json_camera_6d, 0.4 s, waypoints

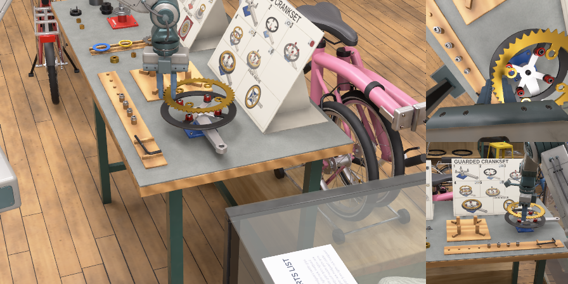R -117 -125 1812, -1 84 54, 100 3 -3, 20. Base. Camera 985, 1 -84 -54
{"arm": {"position": [-0.117, -0.125, 1.812], "rotation": [0.037, -0.541, 0.841, 0.999, 0.025, -0.028], "gripper": 0.020}, "base": [0.000, 0.000, 0.000]}

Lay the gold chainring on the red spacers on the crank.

{"arm": {"position": [-0.118, -0.107, 1.823], "rotation": [0.036, -0.541, 0.840, 0.999, 0.023, -0.029], "gripper": 0.000}, "base": [0.000, 0.000, 0.000]}
